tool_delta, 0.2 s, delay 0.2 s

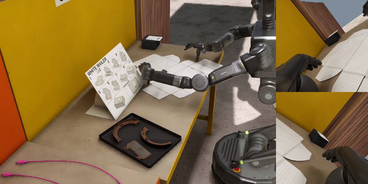R 334 967 2064, -37 85 36, -60 -52 61, 96, tips 14 -11 123, 21 106 124, 4 106 125, -13 107 122, -28 104 102. L 12 962 1782, -5 85 53, 8 53 -84, 96, tips 15 12 123, 21 -106 124, 4 -106 125, -13 -107 122, -28 -104 102. Base. Camera 1810, -3 52 85, 100 5 0

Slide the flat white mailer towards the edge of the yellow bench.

R500498503499500500500t502495498i500500500m500500500r500500500l500500500 L500505507500500500500
